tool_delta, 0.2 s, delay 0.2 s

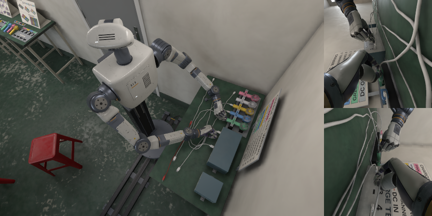R 244 1161 423, 73 57 -37, 56 -21 80, 3, tips 12 35 124, 16 60 125, 6 45 62, -10 43 55, -22 42 50. L 341 1164 556, 69 53 -50, 51 14 85, 0, tips 15 -36 124, 16 -57 124, 6 -45 62, -10 -43 56, -22 -42 51. Base. Camera 1214, -10 86 50, 99 11 0

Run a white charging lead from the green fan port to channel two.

R499499504499500498497t505518494i503483494m500500500r500500500l501500500 L497500506500500500500t505468485i506529485m500500500r500500500l501501501 B500500500
